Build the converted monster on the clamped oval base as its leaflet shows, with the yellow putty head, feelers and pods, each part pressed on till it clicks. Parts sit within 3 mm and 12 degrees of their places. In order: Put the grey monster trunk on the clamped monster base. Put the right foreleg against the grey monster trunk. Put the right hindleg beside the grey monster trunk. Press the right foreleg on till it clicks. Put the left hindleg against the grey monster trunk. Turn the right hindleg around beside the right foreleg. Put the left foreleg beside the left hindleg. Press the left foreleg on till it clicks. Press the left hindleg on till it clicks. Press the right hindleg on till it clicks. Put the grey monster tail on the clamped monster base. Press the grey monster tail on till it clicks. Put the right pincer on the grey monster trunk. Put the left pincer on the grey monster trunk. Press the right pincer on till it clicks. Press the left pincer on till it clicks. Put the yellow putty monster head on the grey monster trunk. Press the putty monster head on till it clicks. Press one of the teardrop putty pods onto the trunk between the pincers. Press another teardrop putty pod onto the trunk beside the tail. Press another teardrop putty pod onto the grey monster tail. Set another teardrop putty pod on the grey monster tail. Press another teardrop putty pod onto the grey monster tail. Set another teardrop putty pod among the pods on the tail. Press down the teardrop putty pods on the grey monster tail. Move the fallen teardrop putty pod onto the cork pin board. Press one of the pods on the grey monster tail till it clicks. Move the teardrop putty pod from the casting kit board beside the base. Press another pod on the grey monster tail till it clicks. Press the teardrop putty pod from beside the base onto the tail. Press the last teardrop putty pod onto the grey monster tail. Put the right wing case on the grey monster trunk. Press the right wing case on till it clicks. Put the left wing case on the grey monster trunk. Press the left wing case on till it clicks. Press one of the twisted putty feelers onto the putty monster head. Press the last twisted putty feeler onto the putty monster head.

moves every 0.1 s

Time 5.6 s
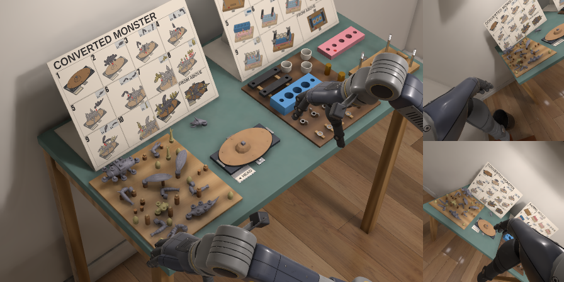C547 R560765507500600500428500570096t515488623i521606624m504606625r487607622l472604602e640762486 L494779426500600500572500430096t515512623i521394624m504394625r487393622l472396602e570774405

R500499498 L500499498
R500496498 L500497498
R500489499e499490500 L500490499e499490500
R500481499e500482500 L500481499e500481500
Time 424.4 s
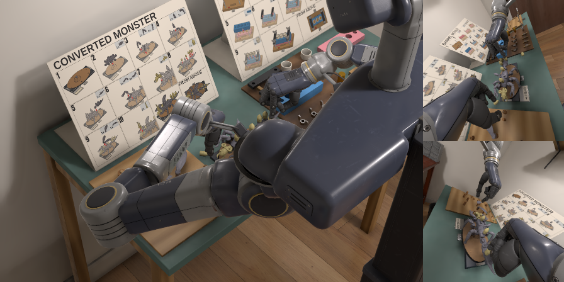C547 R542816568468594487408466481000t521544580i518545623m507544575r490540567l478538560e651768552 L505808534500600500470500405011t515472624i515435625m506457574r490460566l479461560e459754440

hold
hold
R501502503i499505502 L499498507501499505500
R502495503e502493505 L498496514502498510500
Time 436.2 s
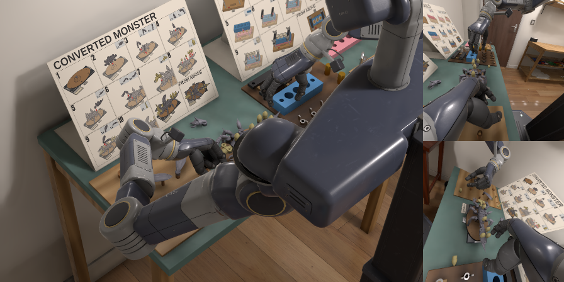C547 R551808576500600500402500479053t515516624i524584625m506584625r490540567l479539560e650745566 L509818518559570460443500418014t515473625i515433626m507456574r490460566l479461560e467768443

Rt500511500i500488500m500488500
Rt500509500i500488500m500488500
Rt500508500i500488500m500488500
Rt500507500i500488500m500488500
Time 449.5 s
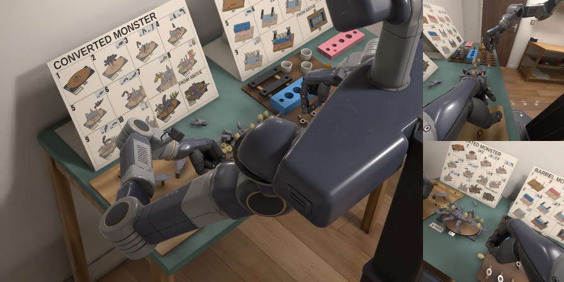C547 R565811569479595477427500569000t514544622i524548625m505550625r490540561l479540555e670749541 L509818518559570460443500418014t515473625i515433626m507456574r490460566l479461560e467768443

Rr500501498l500501498
Rt501498501i501503501m500499500
Rt501491503i502515504m499494493l500500499
Rt499473505i500533504m499488475r500500502l501499501
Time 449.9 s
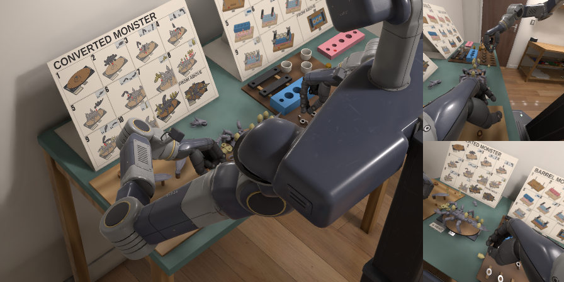C547 R565810569479595477427500568000t515541623i525552626m505550625r490541559l478541553e670748541 L509818518559570460443500418014t515473625i515433626m507456574r490460566l479461560e467768443

Rt499455501i494543499m501492459r500500504l500500502
Rt500460499i491537496m501500463l501498503
Rt501474497m501504479r500500502l500499505
Rt501486497i495514496r500500502
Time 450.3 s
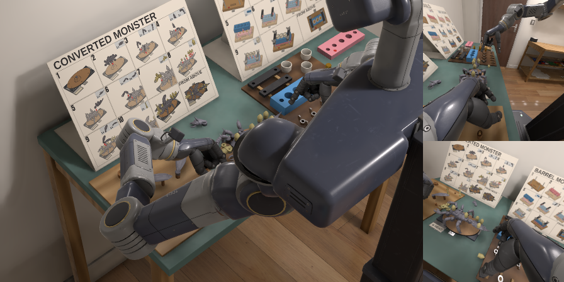C547 R565810569479595477427500568062t515494625i518599626m506542579r490541563l479539557e670748541 L509818518559570460443500418014t515473625i515433626m507456574r490460566l479461560e467768443

Rt500494498m501501496r500500502
Rt500497499m500501496r500500502
Rm500501497r500500502
Rt500508501i499492501
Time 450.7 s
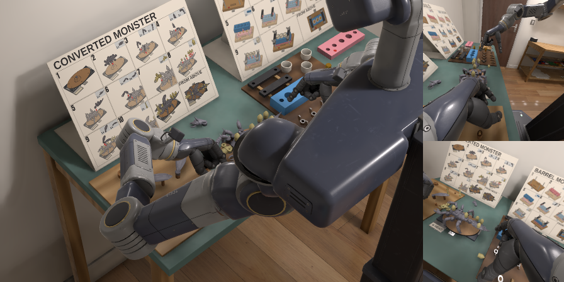C547 R565811569479595477427500568071t515488623i516604624m506543575r490541565l478539559e670748541 L509818518559570460443500418014t515473625i515433626m507456574r490460566l479461560e467768443

Rt500516501i499488501e499495505
Rt500515501i500488501
Rt500512500
Rt500513500i500492499
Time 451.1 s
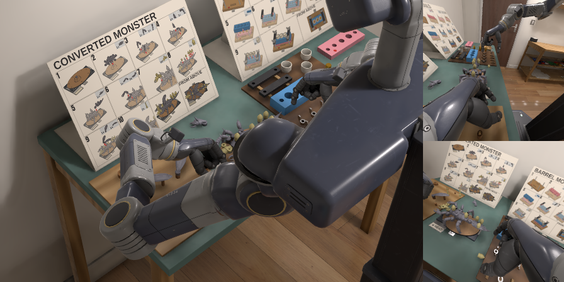C547 R565810569479595477427500568047t515504624i515590626m506543574r490541566l478539559e670747542 L509818518559570460443500418014t515473625i515433626m507456574r490460566l479461560e467768443

Rt500514500i500491499
Rt500512500i500490500
Rt500510500i500488500
Rt500508500i500488500
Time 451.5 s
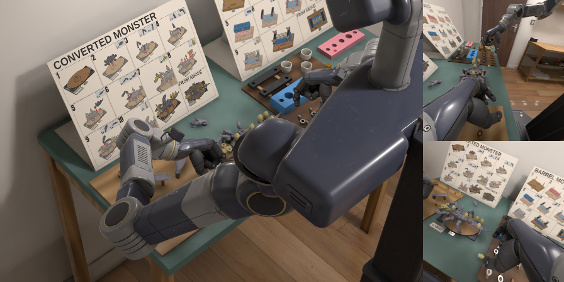C547 R565810569479595477427500568027t515519624i515578626m506543574r490541566l478539559e670747542 L509818518559570460443500418014t515473625i515433626m507456574r490460566l479461560e467768443

Rt500508500i500488500
Rt500503499i500494499
Rt502520494i503479494m500500498r500500498l500500499
Rt500502500i500497500m500501500r500499500l501500500
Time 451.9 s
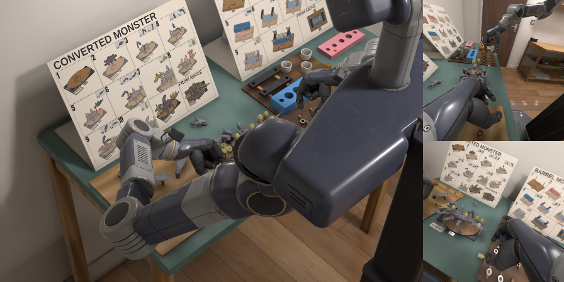C547 R565811569479595477427500568010t515529623i516564624m506543574r490541565l478539559e670747542 L509818518559570460443500418014t515473625i515433626m507456574r490460566l479461560e467768443

Rt501516495i502484495m500500499r500500499l501500499
Rt499493503i498507503m500500501r500500501l500500501
Rt501508498i501491498m500500499r499500500l500500499
Rt499491503i498510503m500500501r500500501l500500501e499496504
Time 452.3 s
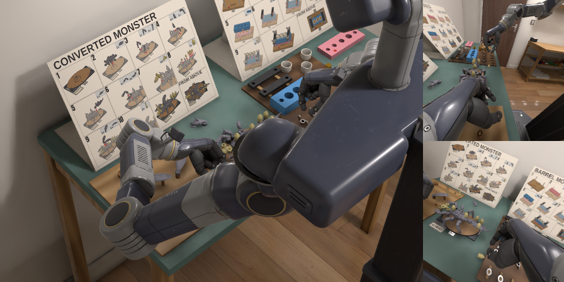C547 R565811569479595477427500568001t515535623i516558624m506544574r490540565l479539559e670747542 L509818518559570460443500418014t515473625i515433626m507456574r490460566l479461560e467768443

hold
Rr500500501e499494505
R500500499
R501501499
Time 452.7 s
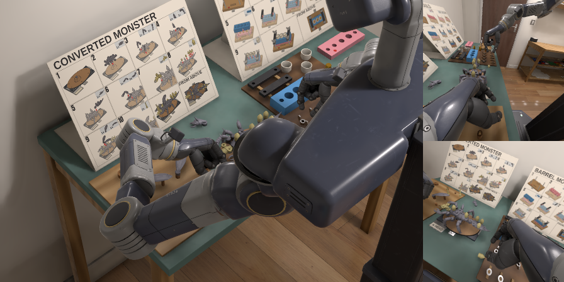C547 R565811569479595477427500568010t515529624i515564625m506544574r490540566l479539560e670745543 L509818518559570460443500418014t515473625i515433626m507456574r490460566l479461560e467768443

R501501499
R501501499
R500501499
R500502499
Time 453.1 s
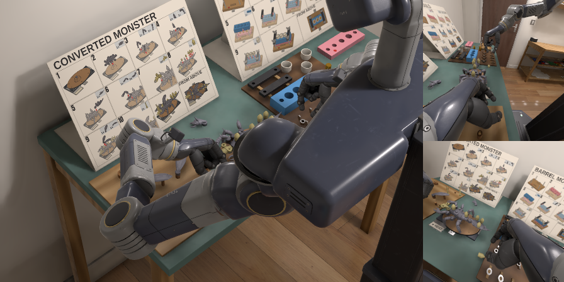C547 R565811569479595477427500568010t515529624i515565625m506544574r490540566l479539560e670745543 L509818518559570460443500418014t515473625i515433626m507456574r490460566l479461560e467768443

R500502499
R501502499
R501503499
R500504499
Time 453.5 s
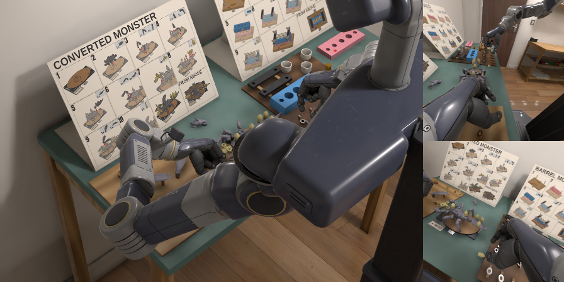C547 R565813569479595477427500568010t515529624i515565625m506544574r490540566l479539560e670746543 L509818518559570460443500418014t515473625i515433626m507456574r490460566l479461560e467768443

R500504499
R500504499
R501504500
R501506500
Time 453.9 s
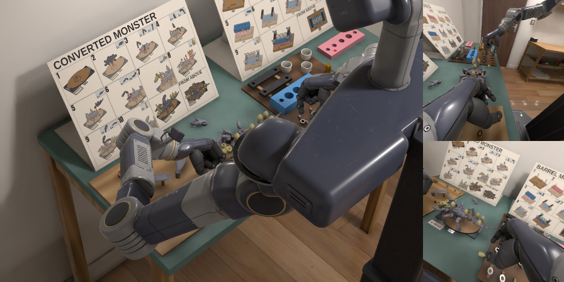C547 R565815569479595477427500568010t515529624i515565625m506544574r490540566l479539560e669747543 L509818518559570460443500418014t515473625i515433626m507456574r490460566l479461560e467768443

R501508499
R501510499
R501512499
R500513499
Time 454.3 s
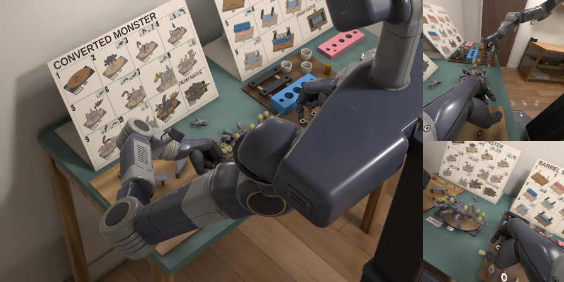C547 R566819569479595477427500568010t515529624i515565625m506544574r490540566l479539560e669750542 L509818518559570460443500418014t515473625i515433626m507456574r490460566l479461560e467768443

R500513499
R500512499
R500509498
R499508498
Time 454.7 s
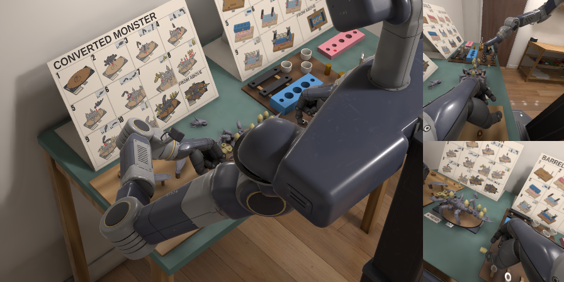C547 R566825569479595477427500568010t515529624i515565625m506544574r490540566l479539560e668753541 L509818518559570460443500418014t515473625i515433626m507456574r490460566l479461560e467768443

R499508498
R499506498
hold
hold
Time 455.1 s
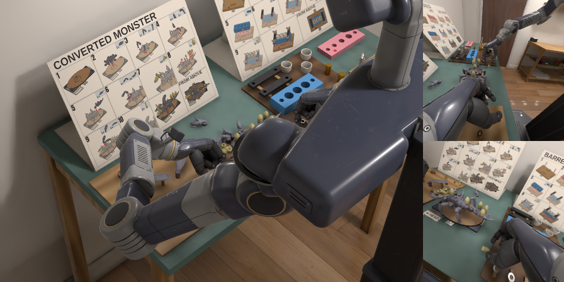C547 R565827569479595477427500568010t515529624i515565625m506544574r490540566l479539560e667755541 L509818518559570460443500418014t515473625i515433626m507456574r490460566l479461560e467768443

hold
R499505497
R498510496
R498512496
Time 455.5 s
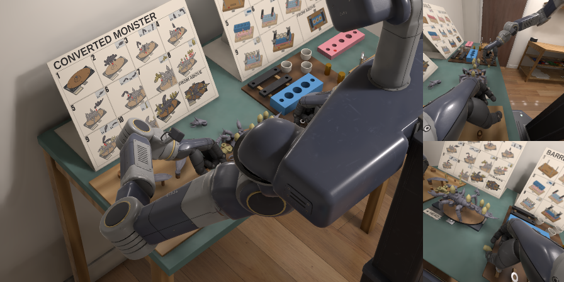C547 R564830568479595477427500568010t515529624i515565625m506544574r490540566l479539560e666757540 L509818518559570460443500418014t515473625i515433626m507456574r490460566l479461560e467768443

R498510497
R499508498
R499506497
hold
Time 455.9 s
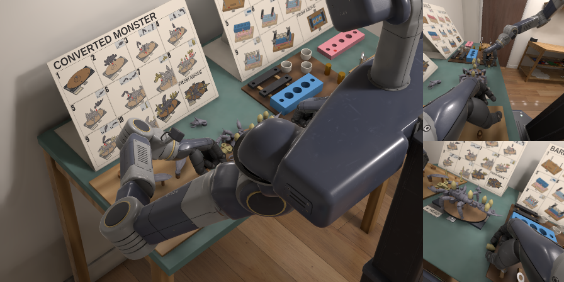C547 R564834567479595477427500568010t515529624i515565625m506544574r490540566l479539560e665760539 L509818518559570460443500418014t515473625i515433626m507456574r490460566l479461560e467768443

R500501499
hold
Rt501499500
Rt500504500i500497500
Rt500505500i500496500
Ri500495500
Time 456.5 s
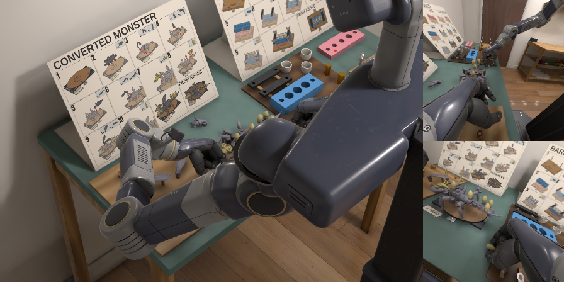C547 R564834567479595477427500568008t515530625i515562625m506544574r490540566l479539560e665760539 L509818518559570460443500418014t515473625i515433626m507456574r490460566l479461560e467768443

R500501499500500500500t500506500i500495500
Rt500505500i501495500
Rt500506500i501495500
Rt500504499i500497499
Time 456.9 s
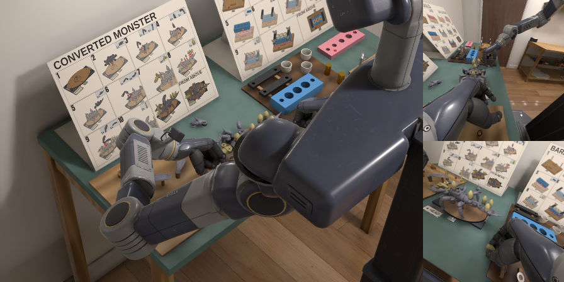C547 R564833567479595477427500568003t515533625i516558626m506544574r490540566l479539560e665760539 L509818518559570460443500418014t515473625i515433626m507456574r490460566l479461560e467768443

Ri500498499m500500498r500500498l500500499
Rt500504498m500500497l500500498
Rr500500497
hold
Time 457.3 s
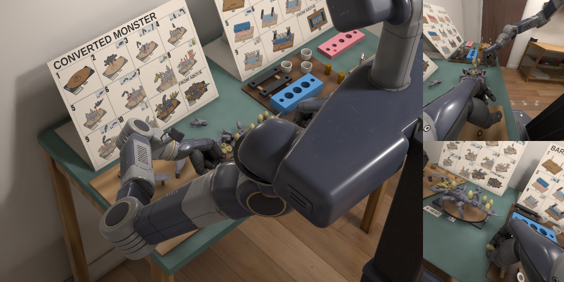C547 R564834567479595477427500568003t515533625i516558626m506544572r490540564l478539558e665760539 L509818518559570460443500418014t515473625i515433626m507456574r490460566l479461560e467768443

R500498500
R500495500
R500491499
R501488498
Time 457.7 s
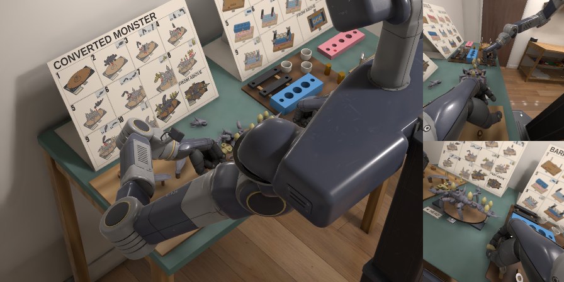C547 R564832567479595477427500568003t515533624i516559626m506544572r490540563l478539558e666759540 L509818518559570460443500418014t515473625i515433626m507456574r490460566l479461560e467768443

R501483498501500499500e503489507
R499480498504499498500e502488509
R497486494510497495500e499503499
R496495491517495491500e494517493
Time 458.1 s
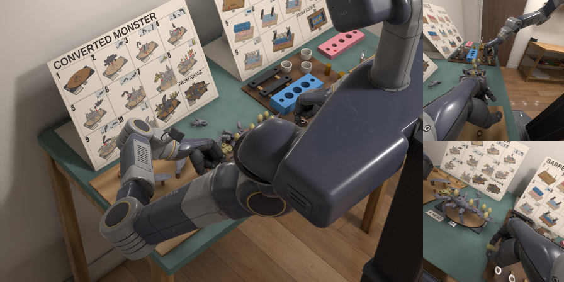C547 R564825567482597481426499567003t515533624i516559626m506544572r490540563l478539558e666757540 L509818518559570460443500418014t515473625i515433626m507456574r490460566l479461560e467768443

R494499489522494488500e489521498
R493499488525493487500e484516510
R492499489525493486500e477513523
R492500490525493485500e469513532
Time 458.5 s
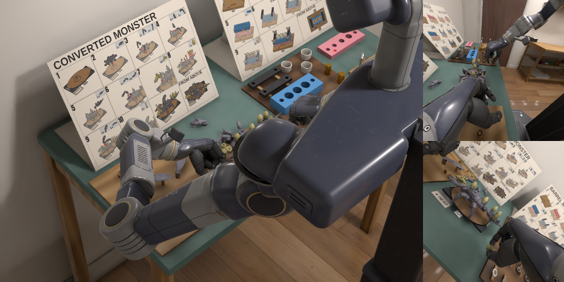C547 R561825563502598518418492557002t515534624i516558625m506544572r490540563l478539558e660764544 L509818518559570460443500418014t515473625i515433626m507456574r490460566l479461560e467768443

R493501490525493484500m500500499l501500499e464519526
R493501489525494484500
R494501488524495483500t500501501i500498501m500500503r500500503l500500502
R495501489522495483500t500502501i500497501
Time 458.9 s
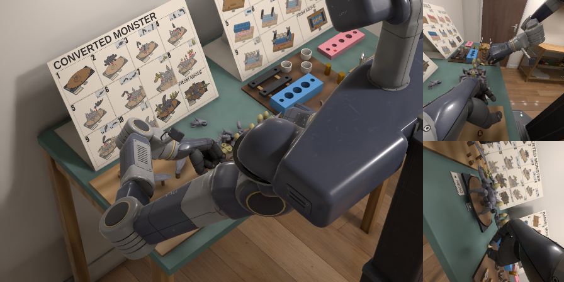C547 R559825560521583552412493546000t515537624i516556625m506544571r490540563l479539557e644774551 L509818518559570460443500418014t515473625i515433626m507456574r490460566l479461560e467768443

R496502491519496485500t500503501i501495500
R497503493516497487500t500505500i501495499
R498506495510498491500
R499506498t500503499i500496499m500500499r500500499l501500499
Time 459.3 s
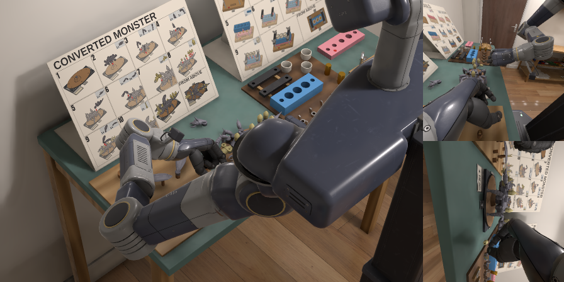C547 R558826557531563571409500541000t515540625i517552626m506544574r490540566l478539559e632782550 L509818518559570460443500418014t515473625i515433626m507456574r490460566l479461560e467768443

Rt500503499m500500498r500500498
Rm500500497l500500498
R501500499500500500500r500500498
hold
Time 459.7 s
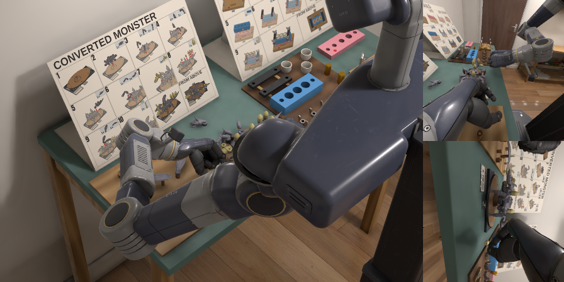C547 R558827557532563571409500541000t515540625i517551626m506544571r490540564l478539557e632783550 L509818518559570460443500418014t515473625i515433626m507456574r490460566l479461560e467768443

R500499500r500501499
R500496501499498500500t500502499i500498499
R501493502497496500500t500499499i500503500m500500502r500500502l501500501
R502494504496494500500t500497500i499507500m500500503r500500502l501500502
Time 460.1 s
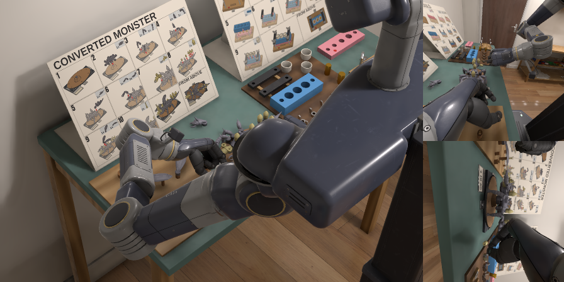C547 R557825558529565571407502537000t515538625i517550625m506544572r490540564l479539558e633781551 L509818518559570460443500418014t515473625i515433626m507456574r490460566l479461560e467768443

R501497505495493500500t500497500r500500502
R501499506494492500500r500500502
R501499506495491500500
R501499506495491500500
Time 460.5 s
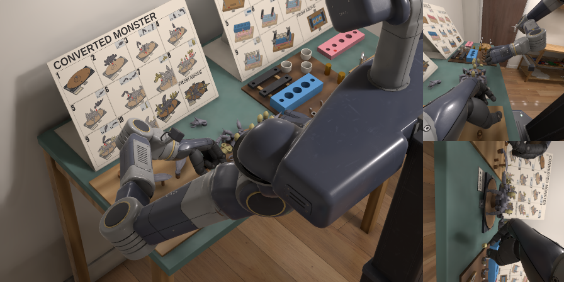C547 R557825561521570569403504525000t515535625i516558625m506544574r490540566l479539559e639773557 L509818518559570460443500418014t515473625i515433626m507456574r490460566l479461560e467768443

R501500505495492500500i500501500
R501500506495491500500
R501499506496491500500
R501499506496491500500
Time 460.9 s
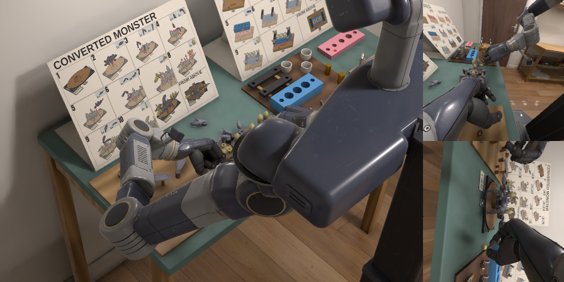C547 R557825564512574566401506511001t515535625i516558625m506544574r490540566l479539559e643763562 L509818518559570460443500418014t515473625i515433626m507456574r490460566l479461560e467768443

R501500506496491501500
R501500506496491501500
R501500506496491500500
R501499506497490500500
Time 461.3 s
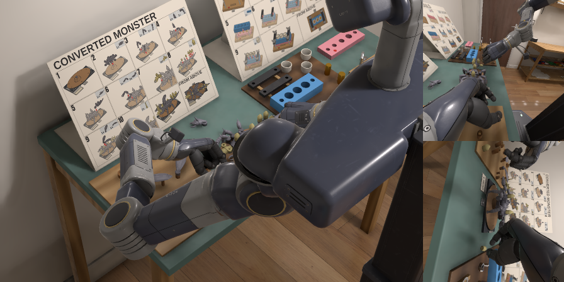C547 R557825566504578563400506499001t515535625i516558625m506544574r490540566l479539559e647753566 L509818518559570460443500418014t515473625i515433626m507456574r490460566l479461560e467768443

R501500506497490501500
R501500506497491501500
R501500505498491501500
R501500505498490501500
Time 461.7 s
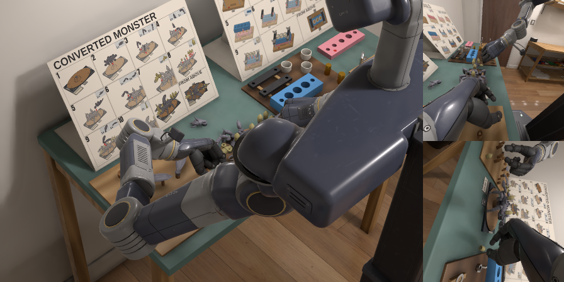C547 R557826569494580559401505484001t515535625i516558625m506544574r490540566l479539559e649744567 L509818518559570460443500418014t515473625i515433626m507456574r490460566l479461560e467768443

R501500506498490501500
R500499506498490501500
R500500506499490501500
R501500506499490501500
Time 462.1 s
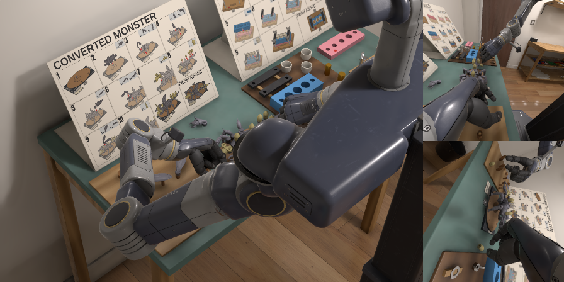C547 R556826572483582555405503468001t515535625i516558625m506544574r490540566l479539559e651737568 L509818518559570460443500418014t515473625i515433626m507456574r490460566l479461560e467768443

R501500506499491502500
R501502505499492502500
R500506504499492501500
R500508503
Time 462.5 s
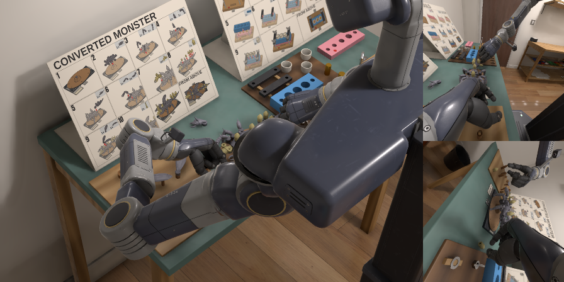C547 R556828575475582551410500456001t515535625i516558625m506544574r490540566l479539559e653736567 L509818518559570460443500418014t515473625i515433626m507456574r490460566l479461560e467768443

R500509500
R501506499
R501502499
hold
